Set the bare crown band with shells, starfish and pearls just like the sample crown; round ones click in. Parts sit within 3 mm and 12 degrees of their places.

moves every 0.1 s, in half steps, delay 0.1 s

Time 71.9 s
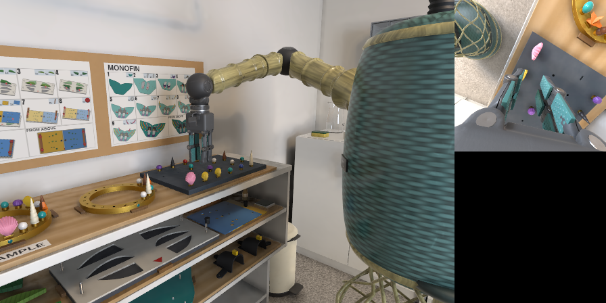C513 R479562491500600500420499559033e567477571

R520526502500516498500
R506518500
R500510500
R500506498500500500500
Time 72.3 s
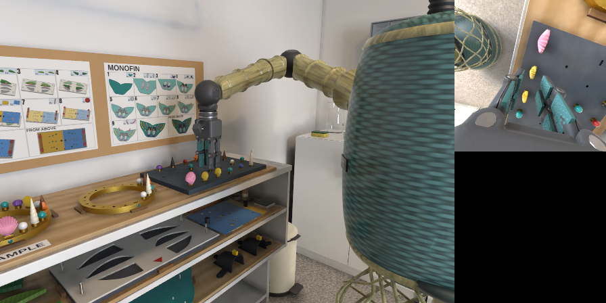C513 R483567492500600500426500568033e568479572

hold
hold
hold
R500512498
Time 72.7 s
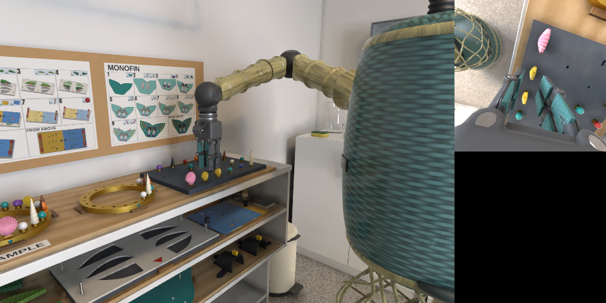C513 R483567492500600500427500568033e568479572

R500526498
R500530498
R502526498
R502520498
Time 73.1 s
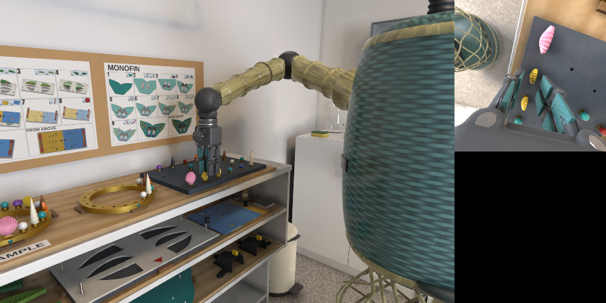C513 R483573492500600500427500568033e566480572

R500516500
R498512500
hold
R500502498
